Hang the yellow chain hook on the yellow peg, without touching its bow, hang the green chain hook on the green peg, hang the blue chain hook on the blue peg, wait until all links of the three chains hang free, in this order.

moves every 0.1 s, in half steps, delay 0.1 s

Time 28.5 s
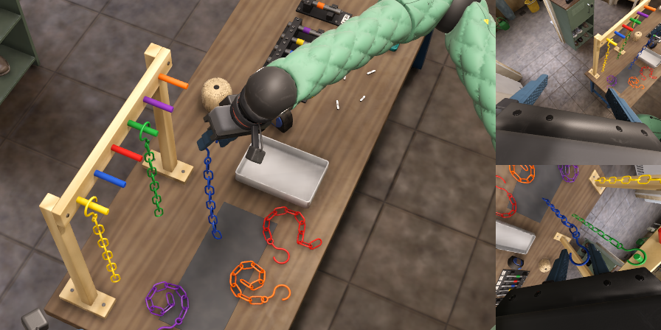C559 R486824458450586510421459453037e608805530 L433763340462568562592531523110e489812222

R470472445529478506500
R466478440529478506500e426474468
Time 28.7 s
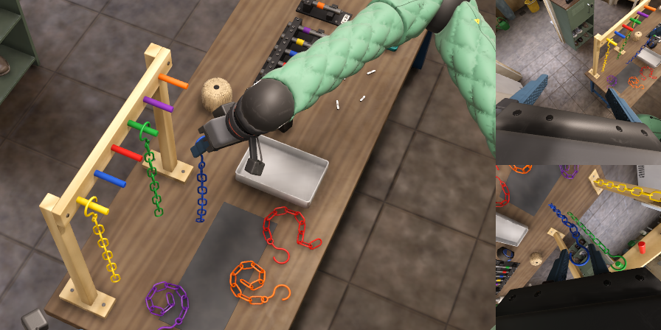C559 R482821452447583515427464443037e602802528 L433763340462568562592531523110e489812222

R460480434529478506500e422472463
R458482431529478506500e417474455
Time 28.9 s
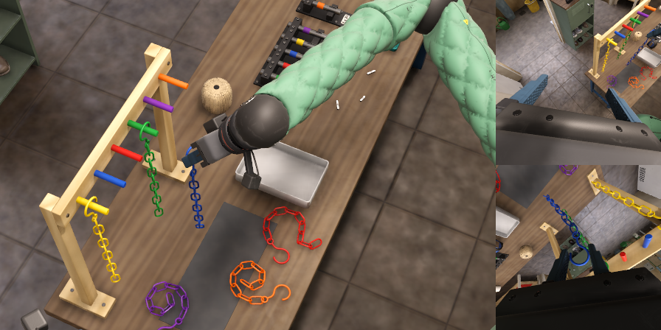C559 R478818446444580520433469433037e594799525 L433763340462568562592531523110e489812221

R454484428529478506500e418478454
R455482431528478507500
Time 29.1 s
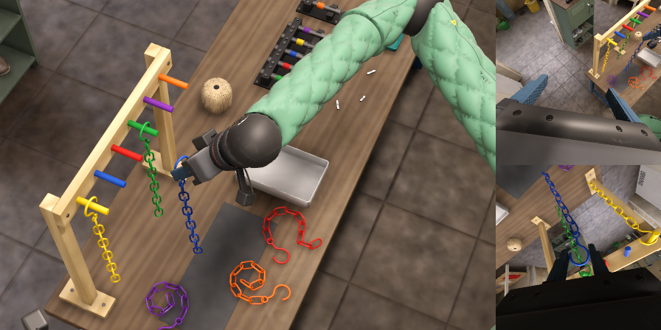C559 R473817438441577524439476424037e586795520 L433763339462568562592531523110e489812221

R456484437526480506500
R459488455525482505500
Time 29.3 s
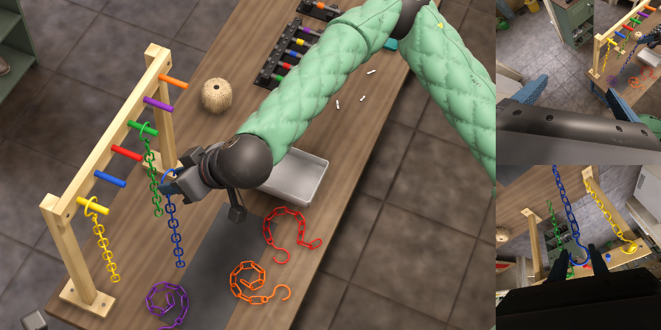C559 R468815431437573527446484417037e578792515 L433763339462568563592531523110e489812221

R460488476523484504500
R467490497517486503500
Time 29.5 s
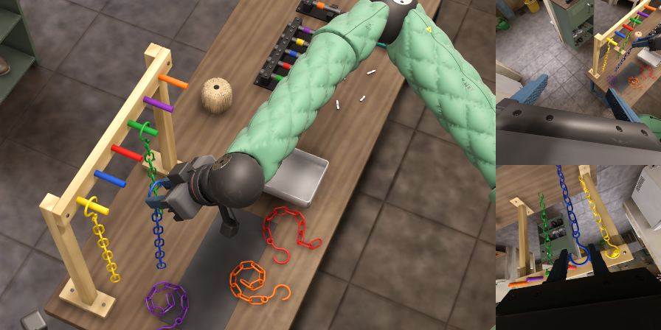C559 R463814425434569529452491413037e572789511 L433763339462568563592530523110e489812221

R474494505511490504500
R483496509507494504500
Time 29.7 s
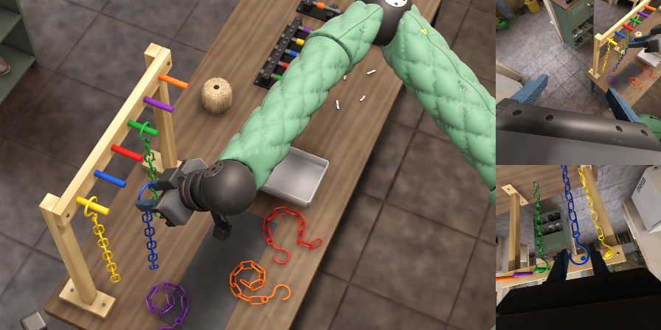C559 R458813424432567531457497410037e570788509 L433763339462568563592531523110e489812221

R491498507504496500500
R496496502
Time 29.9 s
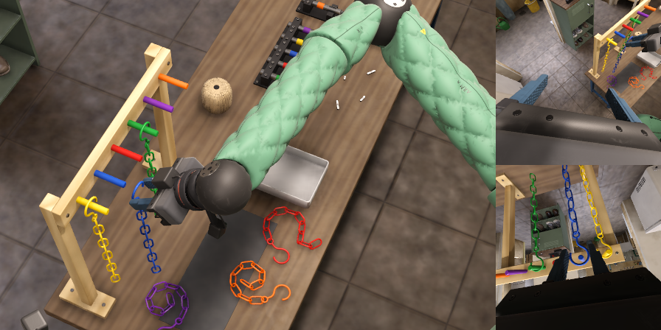C559 R456813425430565531459499409037e570788509 L433763339462568562592531523110e489812221

hold
hold
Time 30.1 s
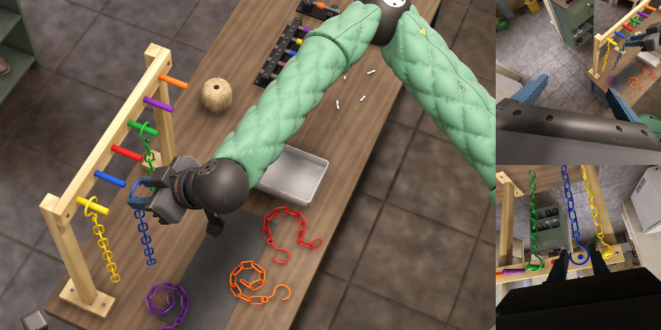C559 R455813425430565531460500408037e569788509 L433763339462568563592531523110e489812221

hold
hold
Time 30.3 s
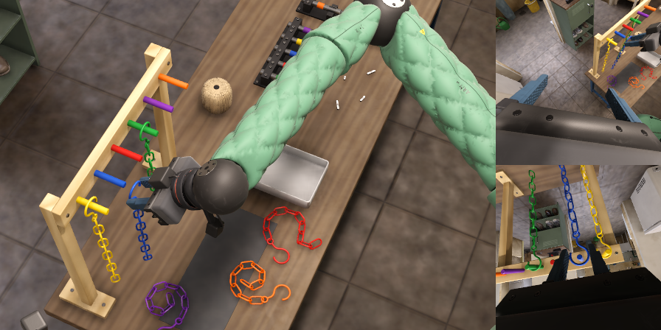C559 R455813425430565531460500408037e569788509 L433763339462568563592531523110e489812221

hold
hold
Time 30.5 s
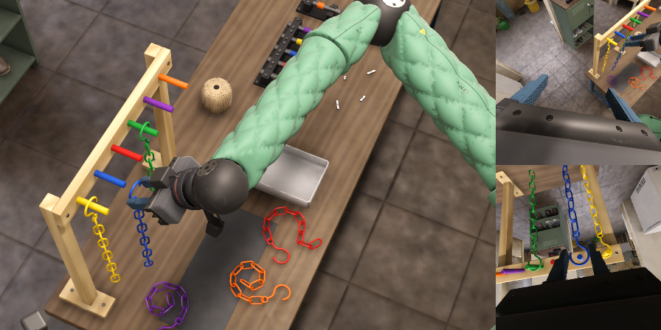C559 R455813425430565531460500408037e569788509 L433763339462568563592531523110e489812221

R506498506
hold
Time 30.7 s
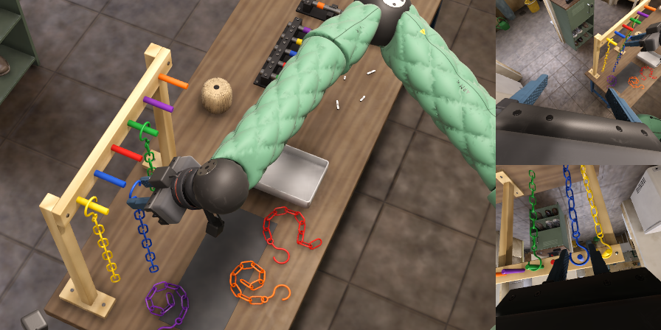C559 R455813425430565531460500408037e569788509 L433763339462568563592531523110e489812221

hold
hold
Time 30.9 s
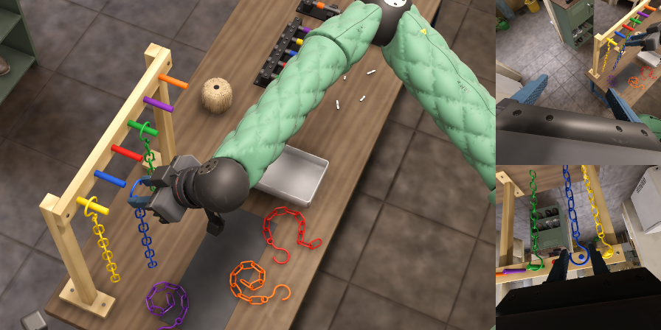C559 R456813426430565531460500408037e570788509 L433763339462568563592531523110e489812221

R498498503
R490498506
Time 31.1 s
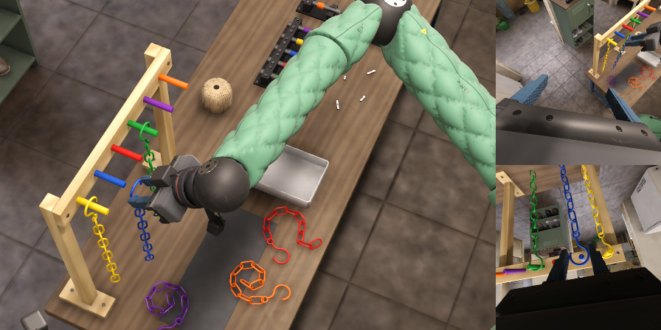C559 R456813426430565531460500408037e570788509 L433763339462568563592531523110e489812221

R480498509
R471498513
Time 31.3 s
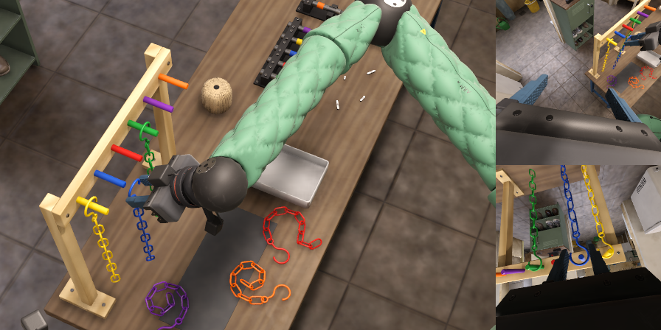C559 R454813426430565531460500408037e570788509 L433763339462568563592531523110e489812221

R467500516
R469502517
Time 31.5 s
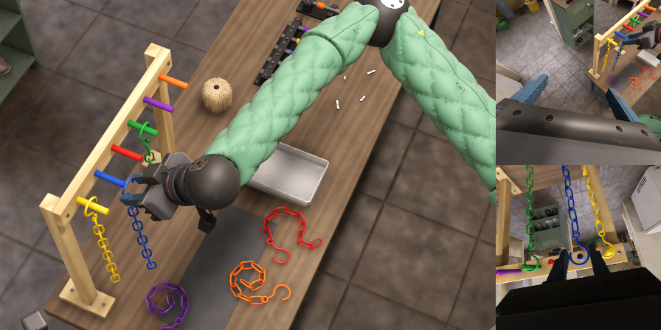C559 R451813428430565531460500408037e569789508 L433763339462568563592531523110e489812221

R480502514
R490502508
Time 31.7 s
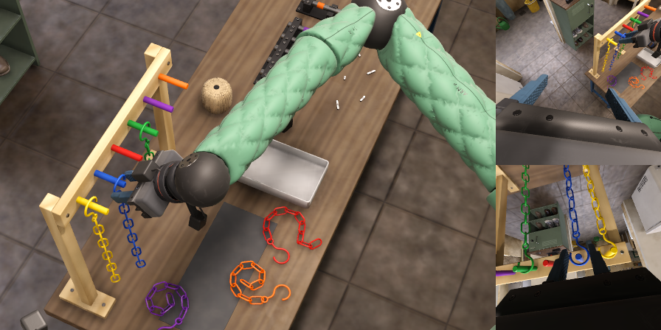C559 R447814429430565531460500408037e568790508 L433763339462568563592530523110e489812221

R498500503
R501500503
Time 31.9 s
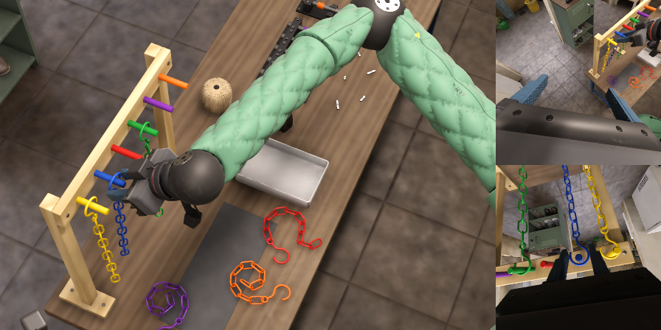C559 R445815430430565531460500408037e567790508 L433763339462568563592531523110e489812221

hold
hold
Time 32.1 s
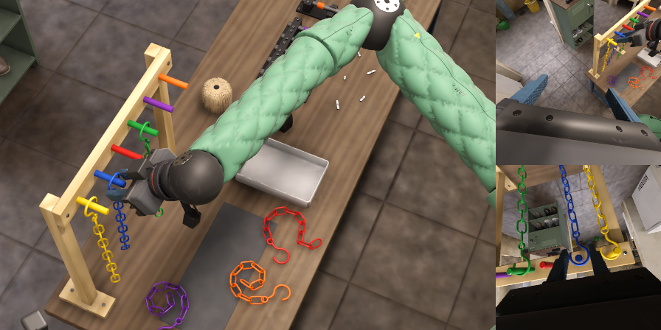C559 R445815430430565531460500408037e567790508 L433763339462568563592531523110e489812221

hold
R504496500500500500513
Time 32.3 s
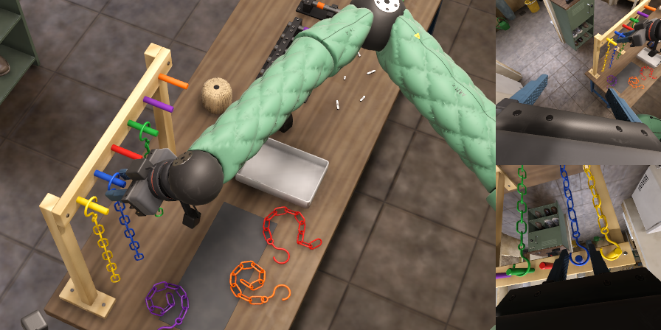C559 R445815431430565531460500408037e567790508 L433763339462568563592531523110e489812221

hold
hold
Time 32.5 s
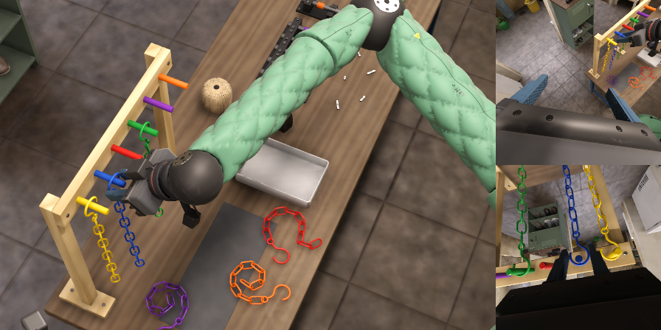C559 R445815430430565531460500408046e567790508 L433763339462568563592531523110e489812221

hold
R504498500
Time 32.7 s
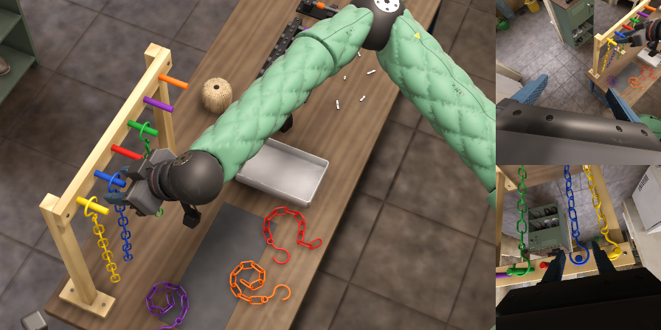C559 R445815430430565531460500408050e567790508 L433763339462568563592531523110e489812221

R511496497
R520496493
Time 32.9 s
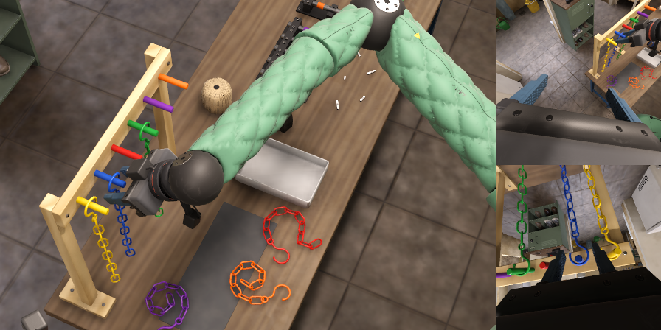C559 R445815430430565531460500408050e567790508 L433763339462568563592531523110e489812221

R533494487
R548490482
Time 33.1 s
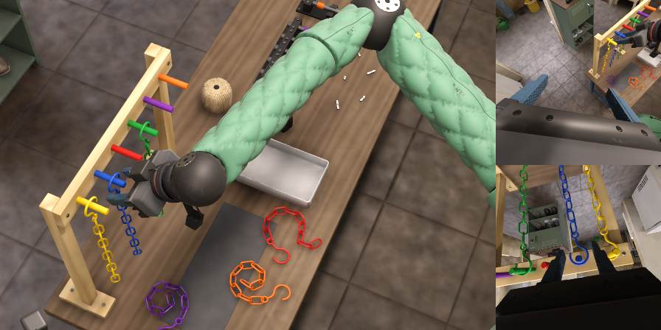C559 R447815429430565531460500408050e568790508 L433763339462568563592530523110e489812221

R564488475
R573486471
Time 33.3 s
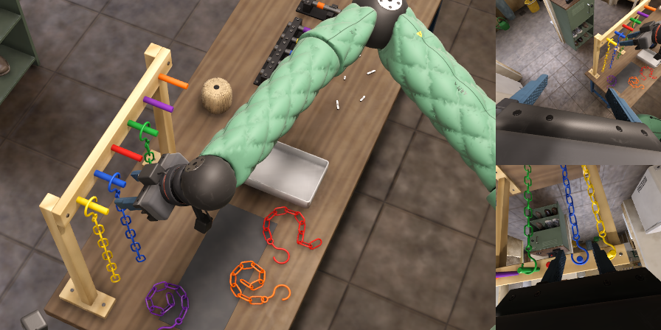C559 R452814427430565531460500408050e569789509 L433763339462568563592531523110e489812221

R579484468e510488503
R578486467e508486502
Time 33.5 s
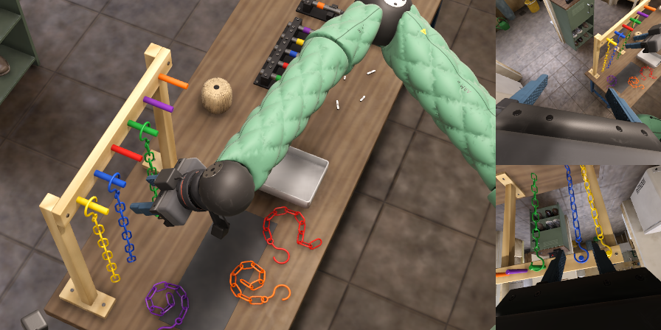C559 R459813424430564531460500408050e571788510 L433763339462568563592531523110e489812221

R566488472500500500500
R552488480
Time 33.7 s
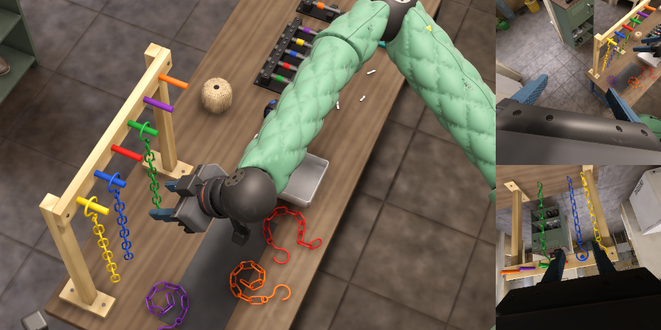C559 R468812420430564531460500408050e572786510 L433763339462568563592531523110e489812221

R538492488
R526494492
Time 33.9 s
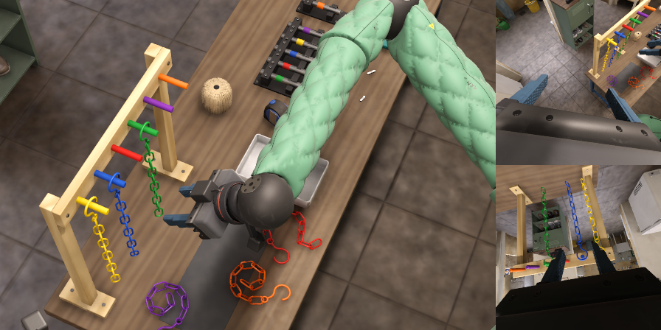C559 R474811417430564531460500408050e573785510 L433763339462568563592531523110e489812221

R516496496
R508496498
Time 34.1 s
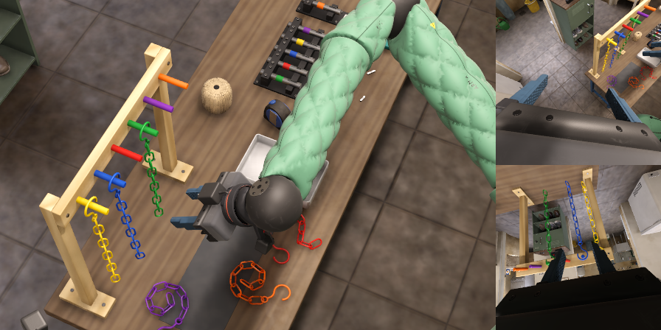C559 R476810416430564531460500408050e573784510 L433763339462568563592531523110e489812221

R504496500
hold
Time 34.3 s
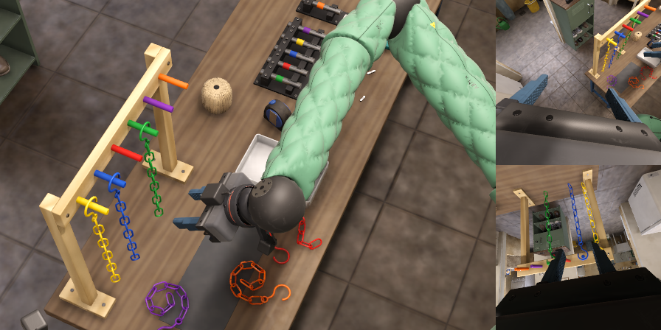C559 R477810416430564531460500408050e573784510 L433763339462568563592531523110e489812221

hold
hold
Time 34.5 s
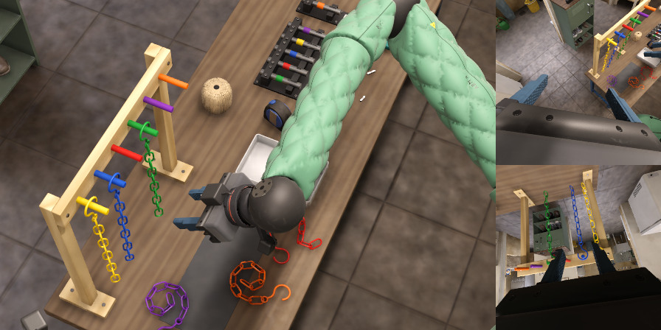C559 R477810416430564531460500408050e573784510 L433763339462568563592531523110e489812221

hold
hold
